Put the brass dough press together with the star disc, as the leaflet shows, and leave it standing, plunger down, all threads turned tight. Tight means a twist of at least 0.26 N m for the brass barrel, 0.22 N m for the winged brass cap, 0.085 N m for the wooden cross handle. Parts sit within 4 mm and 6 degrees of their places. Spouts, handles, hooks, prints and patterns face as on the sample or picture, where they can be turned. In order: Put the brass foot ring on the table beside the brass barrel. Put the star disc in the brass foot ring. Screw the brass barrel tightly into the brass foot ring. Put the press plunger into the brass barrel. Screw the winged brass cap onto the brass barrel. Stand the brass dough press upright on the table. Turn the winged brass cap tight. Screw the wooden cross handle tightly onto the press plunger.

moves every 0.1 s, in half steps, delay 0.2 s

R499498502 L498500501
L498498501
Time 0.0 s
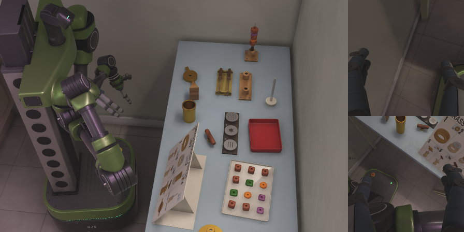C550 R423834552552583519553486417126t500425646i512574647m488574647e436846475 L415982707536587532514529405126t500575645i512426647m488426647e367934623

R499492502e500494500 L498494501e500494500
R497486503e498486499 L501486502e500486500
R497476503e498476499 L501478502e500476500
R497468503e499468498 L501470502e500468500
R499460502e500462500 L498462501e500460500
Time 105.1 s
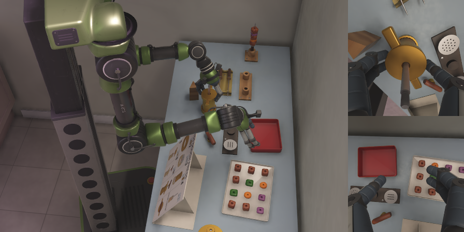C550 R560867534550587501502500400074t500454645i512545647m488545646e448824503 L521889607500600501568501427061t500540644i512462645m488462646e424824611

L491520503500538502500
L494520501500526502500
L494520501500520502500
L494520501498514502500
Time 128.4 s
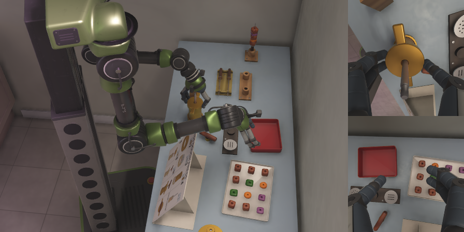C550 R560867535550587501502500400074t500454645i512545647m488545646e448824503 L506886595500600500586500449061t500538645i512460646m488460646e405822613

L496518499500570500500i500529494m500529494
L496516499498558500500
L496516501498542500500
L496516501498532500500
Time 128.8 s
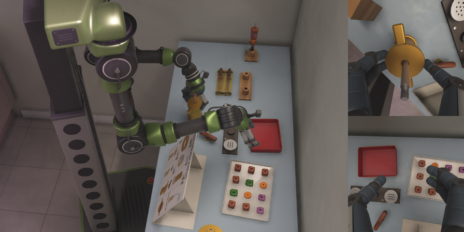C550 R560867535550587501502500400074t500454645i512545647m488545646e448824503 L506887595501600501564500423061t500538644i512460646m488460646e409823612

L496516501498522500500
L496516501500516502500
L496516501500512502500
L496516501498510502500
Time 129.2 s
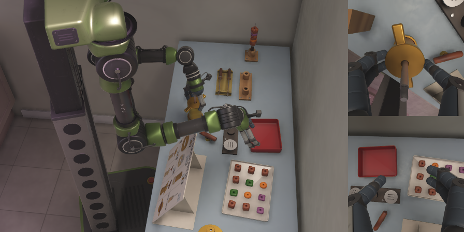C550 R560867535550587501502500400074t500454645i512545647m488545646e448824503 L506887595501600501550500413061t500538644i512460646m488460646e411823611

L496516501498508500500
hold
hold
hold
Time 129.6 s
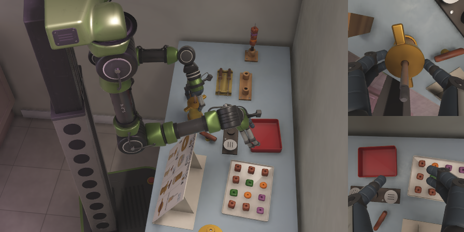C550 R560867535550587501502500400074t500454645i512545647m488545646e448824503 L506887595501600501546500411061t500538644i512460646m488460646e411823611

L498508500500500500500t500482496i500515498m500515498
L498500500t500501500i500501500m500501500
L498500500500500500500t500501500i500499500m500499500
L498496500t500502500i500498500m500498500
L498476500t500503500i500497500m500497500
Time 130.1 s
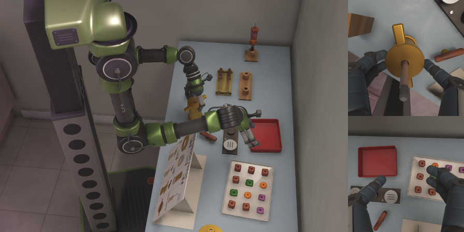C550 R560867535550587501502500400074t500454645i512545647m488545646e448824503 L506887595501600502547501412064t500540644i512459646m488459646e411823611

L498448500t500509500i500493500m500493500
L498410500t500510501i500492501m500492501
L498388498500502500500t500507501i500495501m500495501
L507388495500510498500m500499500
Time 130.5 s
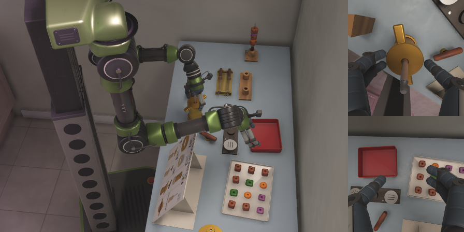C550 R561867535550587501502500400074t500454645i512545647m488545646e448824503 L506882595501600501547501411076t500546645i512454646m488453646e411823611

L514408490501522494500
L522438487503534492500
L529464484504542490500
L529482480504546488500
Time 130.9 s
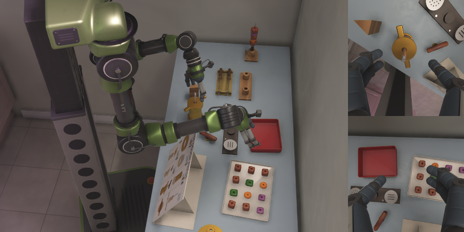C550 R560867535550587501502500400074t500454645i512545647m488545646e448824503 L508863594504600502537500407083t500551645i512450647m488451647e414824611

L528492476502546488500
L523498471500546486500
L519504467500546486500
L512514461498546486500
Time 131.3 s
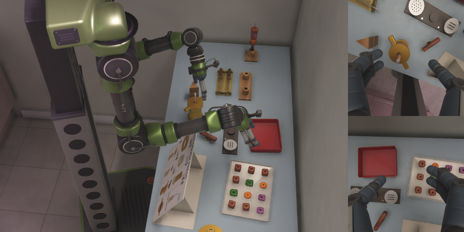C550 R560867535550587501502500400074t500454645i512545647m488545646e448824503 L513861590511599501511500401083t500551645i512450647m488451647e421824611

L509522457498546486500
L507540453497546483500
L506558450497546483500
L504580448495546483500
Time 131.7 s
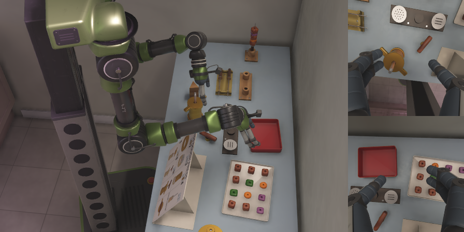C550 R560867535550587501502500400074t500454645i512545647m488545646e448824503 L516863584519598497487500401083t500551645i512450647m488451647e423824611

L502594446495546483500
L502604446493544483500
L502606450492540485500
L501592458494532487500
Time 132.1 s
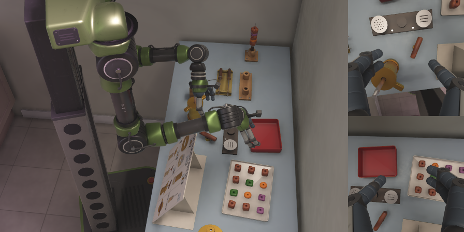C550 R560867535550587501502500400074t500454645i512545647m488545646e448824503 L517877575527596488460500408083t500551645i512450647m488451647e424824611

L499570467496524489500
L499540482497514493500
hold
hold
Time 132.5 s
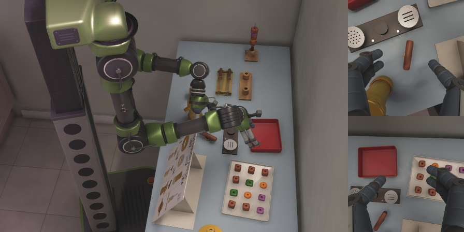C550 R561867535550587501502500400074t500454645i512545647m488545646e448824503 L518892567531593480444501417083t500551645i512450647m488451647e427824611

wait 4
L498500502
hold
hold
L500504500505502507500t500491500i500507500m500509500
L502510498510502514500t500488500i500511500m500512500
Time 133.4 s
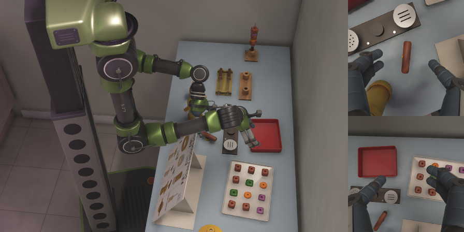C550 R560867535550587501502500400074t500454645i512545647m488545646e448824503 L518893567531593479443500418083t500551645i512450647m488451647e427824611

L505518495517500523500t500488500i500511500m500512500
L507524493522500530500t500488500i500511500m500512500
L507532493523500534500t500488500i500512500m500512500
L507538493523500534500t500499500i500501500m500501500
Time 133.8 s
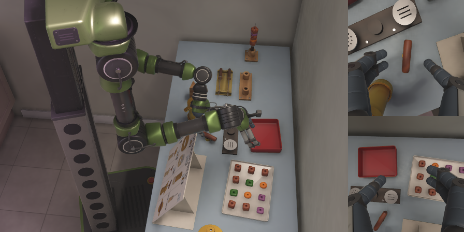C550 R560867535550587501502500400074t500454645i512545647m488545646e448824503 L518896567522596485442500418060t500539645i512461647m488463647e435824609

L503542494520500527500t500490498i500508499m500507499
L501540496515500521500t500496500i500504500m500504500
L498528500508500511500i500506500m500504500
Lt500492499i500507499m500507499
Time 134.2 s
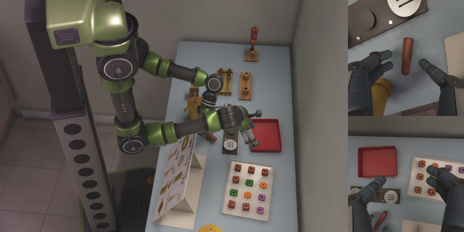C550 R561867535550587501502500400074t500454645i512545647m488545646e448824503 L519903566503600499442500418039t500528645i512470647m488472646e448821604

Lt500501500i500502500m500501500
Lt500502500m500499500
Lt500504501
Lt500496501i500504500m500504501
